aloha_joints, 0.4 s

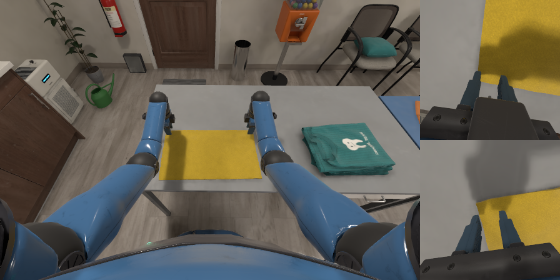R joints 0 40 54 0 -92 -90, 671 -218 827, 4 0 -100, -100 1 -4, 33. L joints 1 39 56 0 -93 -91, 667 223 827, 4 0 -100, -100 1 -4, 33. Torso joints 651. Base. Head 0 56. Camera 102 0 1565, 56 0 -83, 0 -100 0
[0.013, 0.682, 0.984, 0.000, -1.620, -1.590, 0.35, 0.005, 0.702, 0.947, 0.002, -1.608, -1.567, 0.35, 0.651, 0.000, 0.000, 0.000, 0.000, 0.977]

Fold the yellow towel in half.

[0.014, 0.749, 0.802, -0.001, -1.548, -1.592, 0.35, 0.004, 0.783, 0.738, 0.002, -1.521, -1.566, 0.35, 0.651, 0.000, 0.000, 0.000, -0.002, 0.978]
